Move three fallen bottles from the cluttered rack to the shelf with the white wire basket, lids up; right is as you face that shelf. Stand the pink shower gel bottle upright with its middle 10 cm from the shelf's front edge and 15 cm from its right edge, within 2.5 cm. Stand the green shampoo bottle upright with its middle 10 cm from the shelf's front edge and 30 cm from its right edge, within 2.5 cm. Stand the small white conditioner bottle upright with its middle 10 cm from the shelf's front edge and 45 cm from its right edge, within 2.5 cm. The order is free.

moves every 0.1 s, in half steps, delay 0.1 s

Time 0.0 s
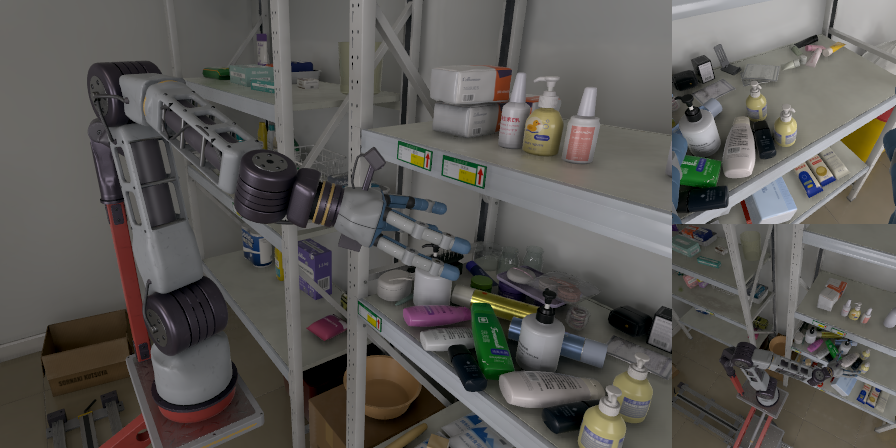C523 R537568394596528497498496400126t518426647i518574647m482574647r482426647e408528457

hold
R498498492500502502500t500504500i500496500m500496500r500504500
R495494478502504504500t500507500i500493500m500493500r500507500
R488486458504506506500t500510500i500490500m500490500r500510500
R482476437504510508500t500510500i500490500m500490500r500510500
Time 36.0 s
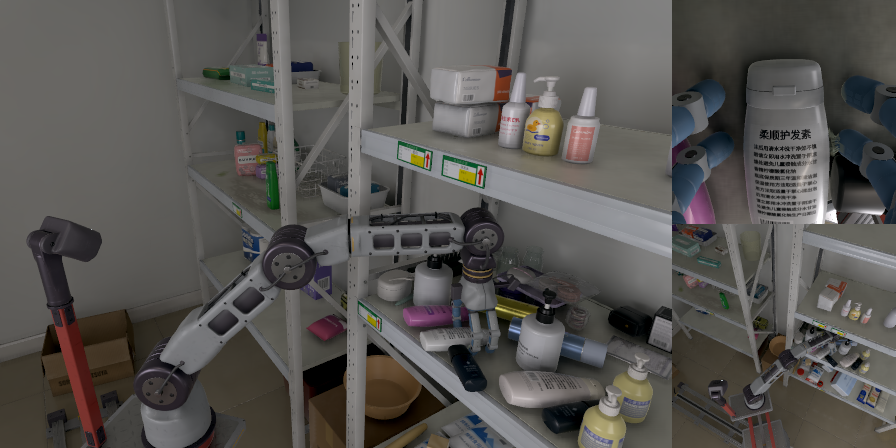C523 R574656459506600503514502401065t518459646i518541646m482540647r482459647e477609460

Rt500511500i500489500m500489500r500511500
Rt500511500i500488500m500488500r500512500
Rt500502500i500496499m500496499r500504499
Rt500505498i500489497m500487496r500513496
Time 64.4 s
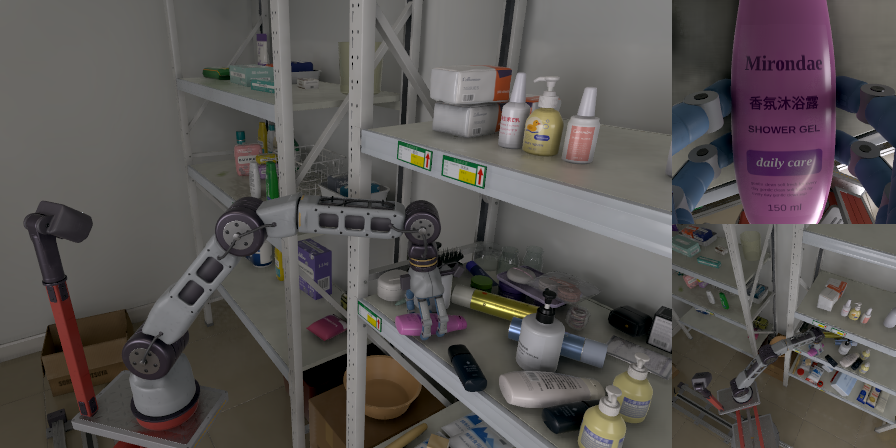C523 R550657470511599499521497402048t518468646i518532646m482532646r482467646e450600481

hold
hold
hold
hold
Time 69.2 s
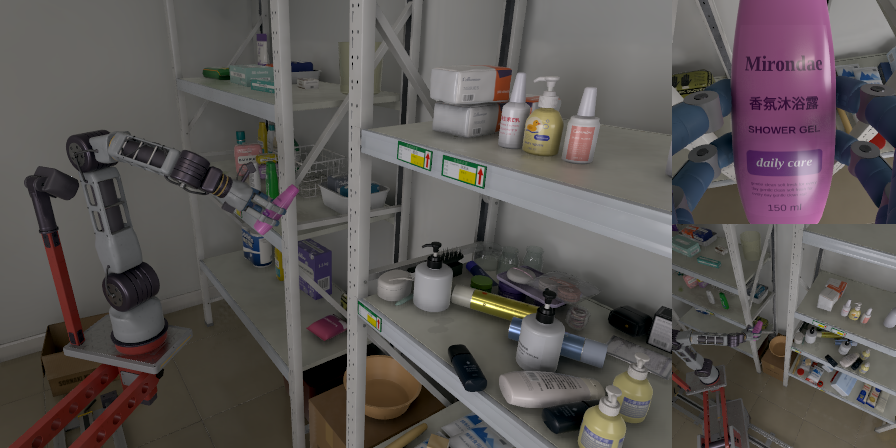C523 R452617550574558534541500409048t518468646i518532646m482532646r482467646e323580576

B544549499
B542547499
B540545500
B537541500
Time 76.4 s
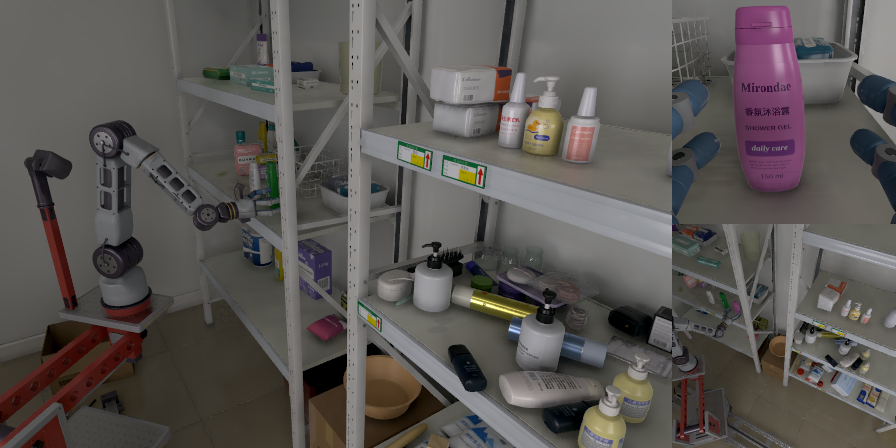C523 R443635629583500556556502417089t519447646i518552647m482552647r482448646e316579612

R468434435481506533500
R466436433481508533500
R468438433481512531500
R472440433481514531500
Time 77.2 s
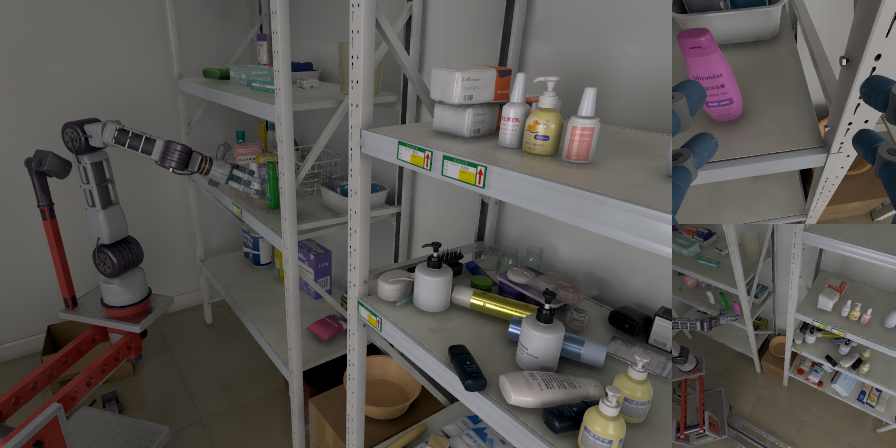C523 R432612602580547537542500409090t519447646i518553647m482553647r482447646e296579619

hold
hold
hold
hold
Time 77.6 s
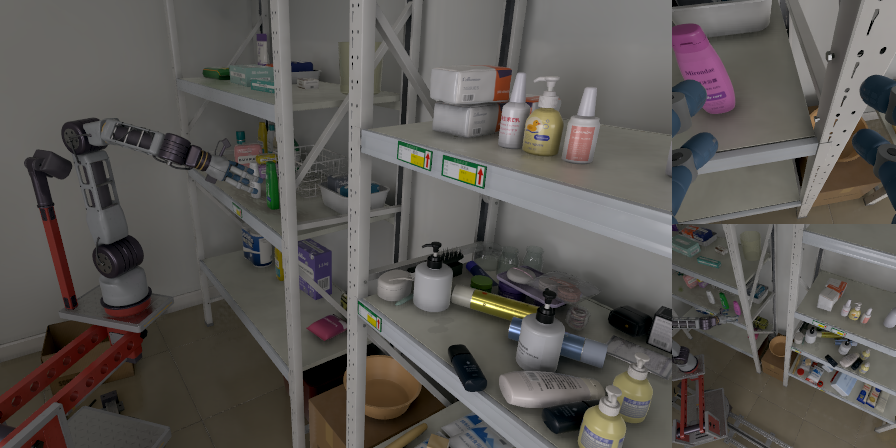C523 R431612601580549536541500409090t519447646i518553647m482553647r482447646e296579620

hold
R500502502
hold
hold
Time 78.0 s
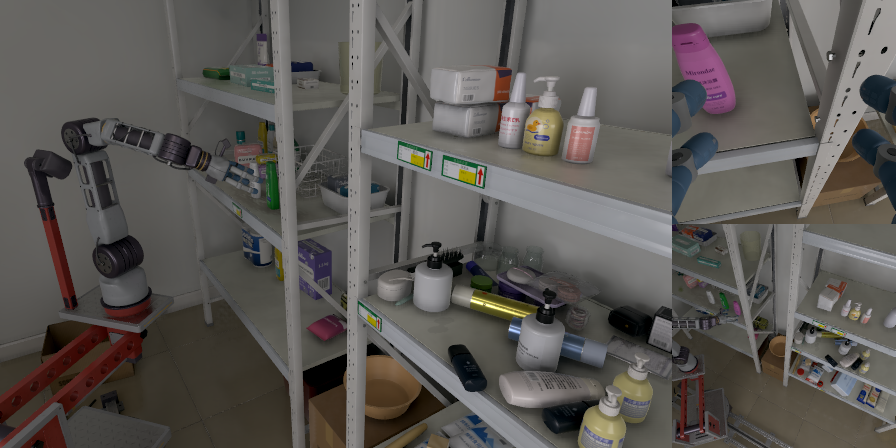C523 R431612602580549536541500409090t519447646i518553647m482553647r482447646e295579620

hold
hold
hold
hold
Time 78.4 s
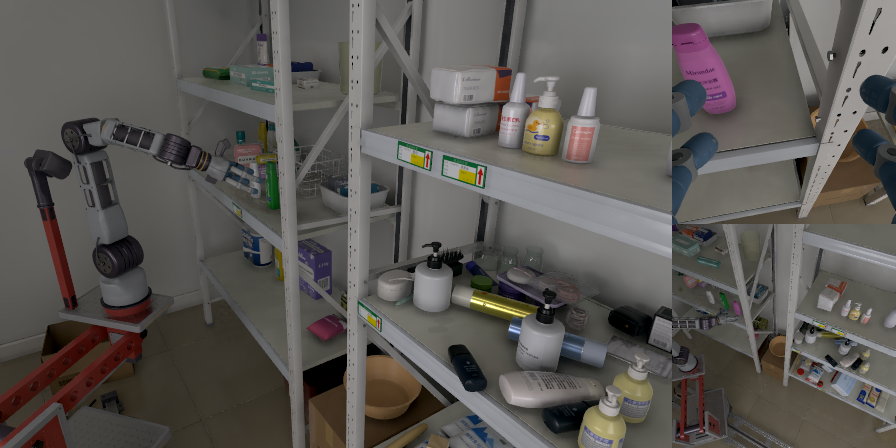C523 R431612602580549536541500409090t519447646i518553647m482553647r482447646e295579620

hold
hold
hold
hold
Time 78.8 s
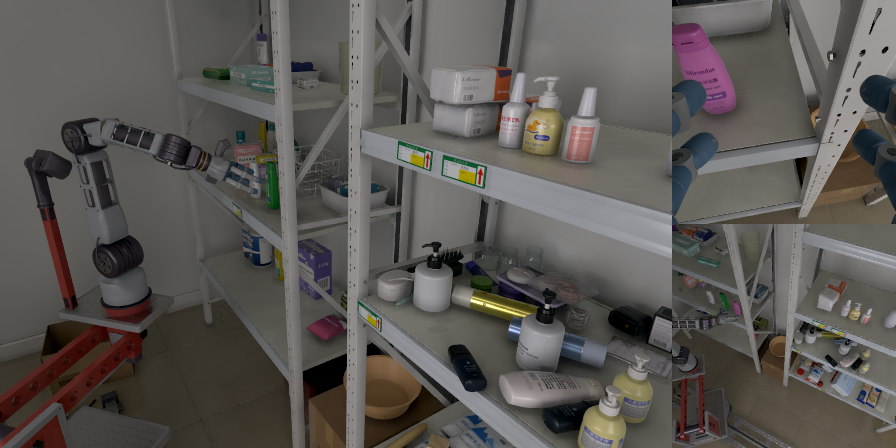C523 R431612602580549536541500409090t519447646i518553647m482553647r482447646e295579620

hold
hold
hold
hold
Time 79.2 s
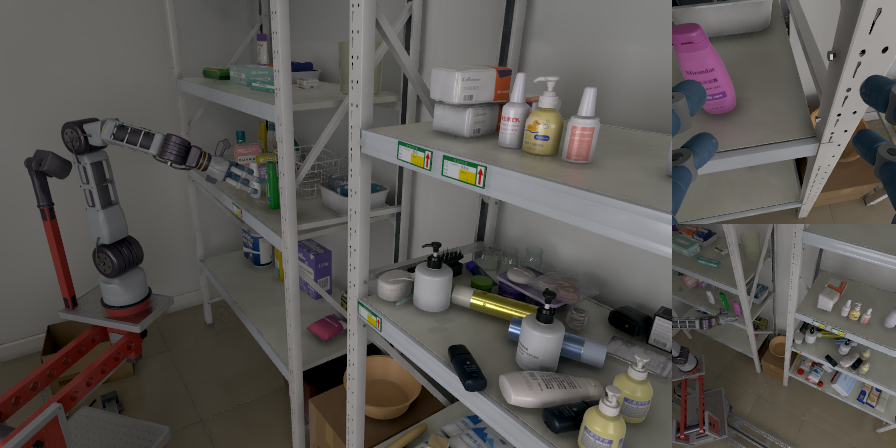C523 R431612602580549536541500409090t519447646i518553647m482553647r482447646e295579620

hold
hold
hold
hold
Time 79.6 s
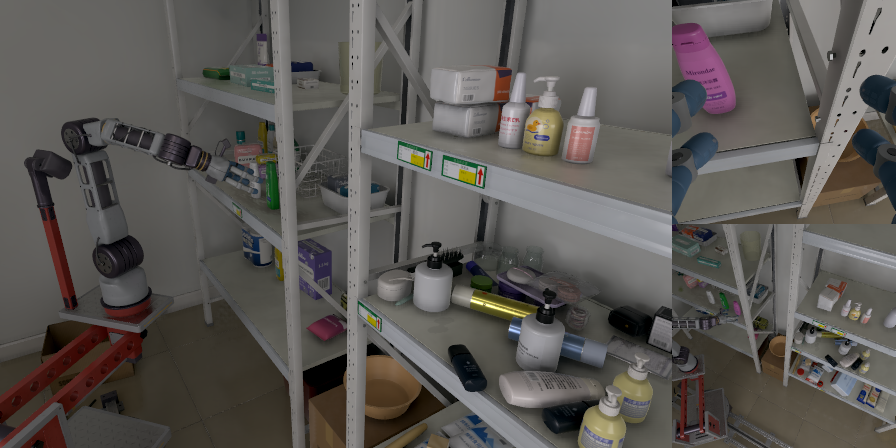C523 R431612602580549536541500409090t519447646i518553647m482553647r482447646e295579620

done
